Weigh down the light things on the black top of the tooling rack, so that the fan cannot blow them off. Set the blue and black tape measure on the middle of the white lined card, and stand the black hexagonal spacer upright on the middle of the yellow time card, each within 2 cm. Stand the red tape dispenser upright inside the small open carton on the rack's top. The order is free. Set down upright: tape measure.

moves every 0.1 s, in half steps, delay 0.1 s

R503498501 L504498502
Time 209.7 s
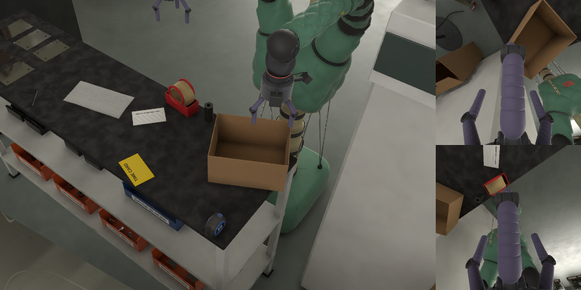C549 R465718582500600500420500560102e517643652 L541723464500600500420500560102e600663530

R505514497 L517496494500496500500
R507538488500502500500 L542496480500492500500
R512570478500504500500 L574496464500486500500
R514594470500506500500 L599498451500480500500
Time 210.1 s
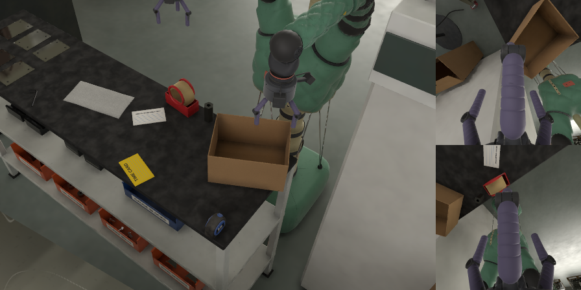C549 R466723580500600500421500561102e516644650 L546723462500600500418500558102e603663529

R517612463500506500500 L610498446500478500500
R519620462498506501500 L609498447500478500500
R519624462498508501500 L594496454500480500500
R519624462498508501500 L576498463500484500500
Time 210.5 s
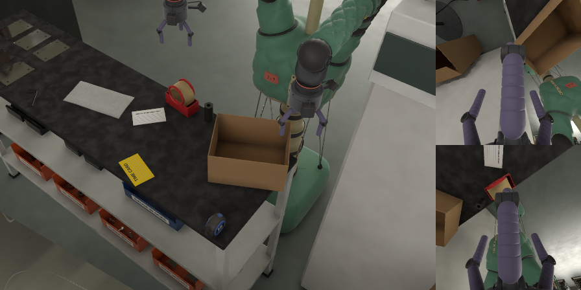C549 R468739575500600500423500563102e513646645 L561723454500600500413500549102e609662528

R519624462498508501500 L553496476
R517622460498508501500
R517616463
R515606467498506501500
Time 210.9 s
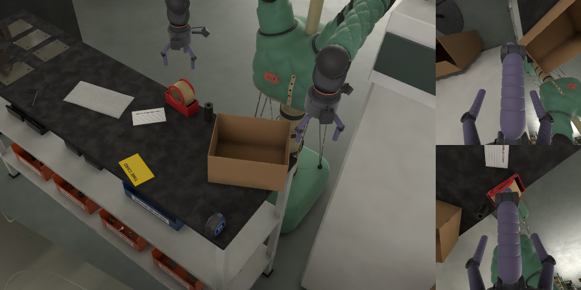C549 R471759568500600500426500567102e507652636 L569723450500600501410499544102e613663526

R513590473
R512572478498504501500
R509548485
R505528492
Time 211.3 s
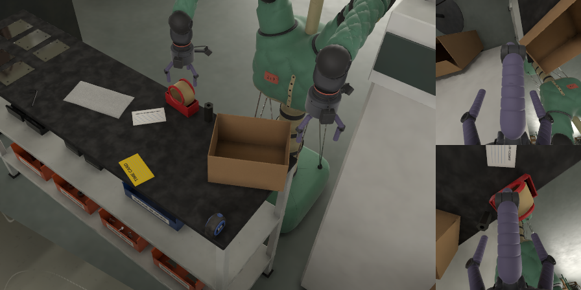C549 R472774563500600500427500569102e503659627 L569723450500600500410500544102e613663526

L502498503
hold
R501498502
hold
hold
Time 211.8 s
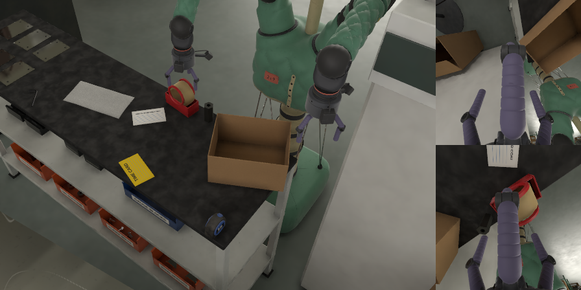C549 R473776563500600500428500569102e502661626 L569723450500600500410500544102e613663526

hold
L500496504
R502494503 L502494506
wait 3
L502496503500498500500
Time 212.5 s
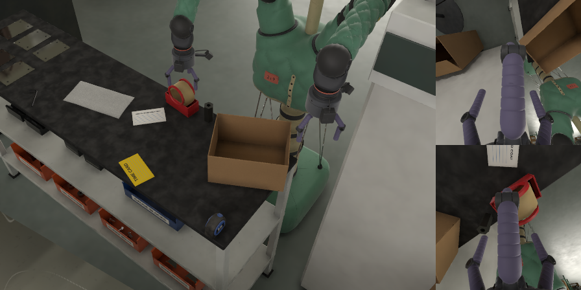C549 R473776563500600500428500569102e502660626 L569722450500600500410500544102e614663526

hold
hold
R499514503
R499532503
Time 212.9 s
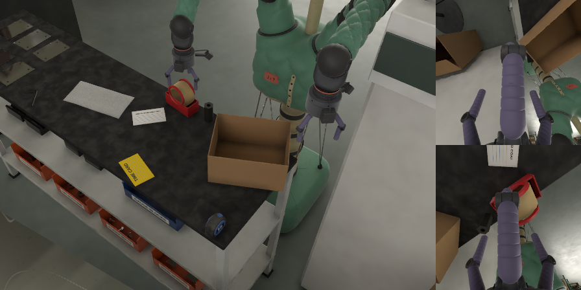C549 R473776563500600500428500569102e502661626 L569722450500600500410500543102e614662526

R499546503502500499500
R499550503
R499546503
R501536502
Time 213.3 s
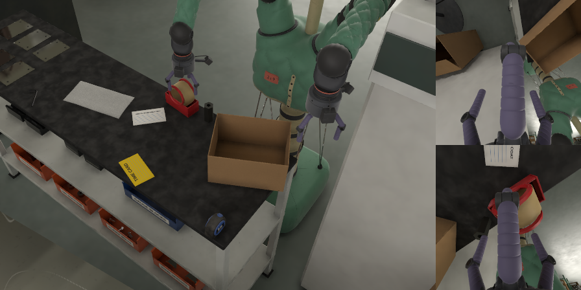C549 R473783563500600500428500569102e500664623 L569722450500600500410500543102e614663526

R501522502
hold
hold
R501500502500500500460
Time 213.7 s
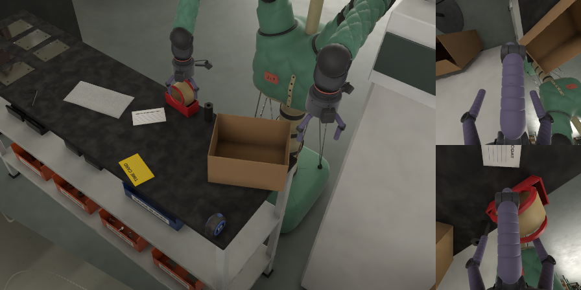C549 R473787563500600500428500569102e498666621 L569722450500600500410500543102e614662526

R501498502500500500460
R501498502500500500460
R501496502498500501460
R502496503498500501460
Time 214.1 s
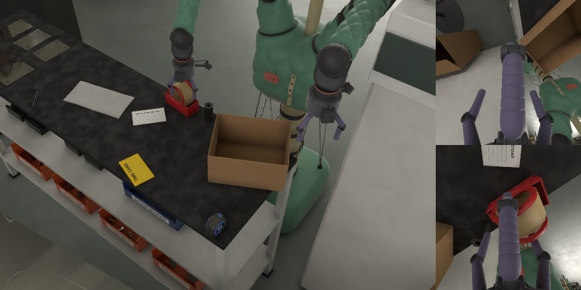C549 R473788563500600501428500569080e498666621 L569722450500600500410500543102e614662526

R502496503500500500460
R501498502500500500460
R501498502500500500460
hold
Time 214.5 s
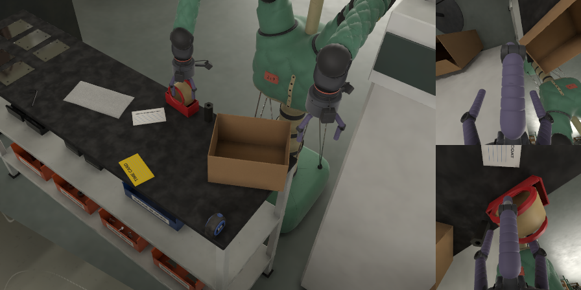C549 R473787563500600500428500569076e499666622 L569722450500600500410500543102e614663526

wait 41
R501494502
R501478502
R501460502
R499436503
R501426502
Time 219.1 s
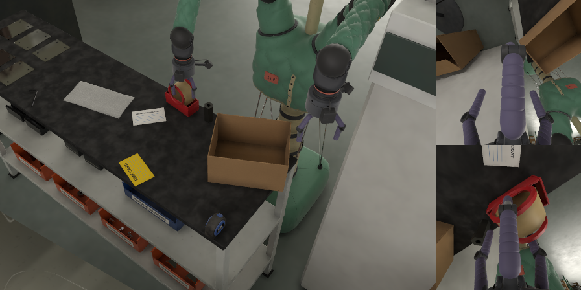C549 R473786563500600500428500569076e499665622 L569722450500600500410500543102e614663526

R501440502
R501464502
hold
hold
